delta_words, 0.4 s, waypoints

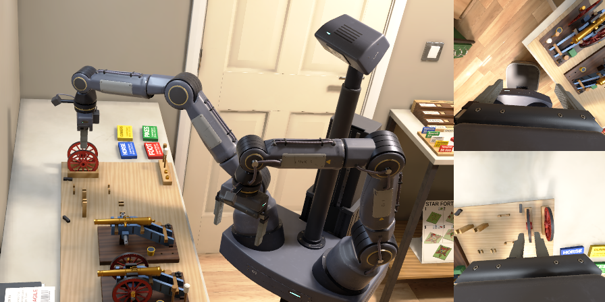R -312 1068 1764, 0 100 0, -21 0 98, 21. L 163 957 1254, 0 100 0, -84 0 55, 110. Base. Camera 1208, 7 50 86, 99 -14 0

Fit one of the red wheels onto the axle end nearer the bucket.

R left 1 down 35 tipaway 0 L right 0 tipaway 0 B500500500
